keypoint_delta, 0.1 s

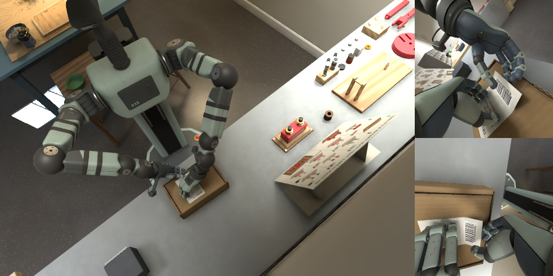R -259 1067 387, 88 48 -3, -42 79 44, 21, tips 13 23 104, 17 57 106, 3 57 105, -10 56 102. L -229 1083 342, 0 100 -1, 82 1 57, 40, tips 12 -13 105, 18 -66 105, 3 -65 106, -11 -66 102. Base. Camera 1170, -13 88 46, 99 15 0

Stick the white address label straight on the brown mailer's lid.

R496499505503497497499505501t500500500i500501500m501500500r500499500 L501507500495500498503500504t498497500i500501500m500500500r500500500 B500500500
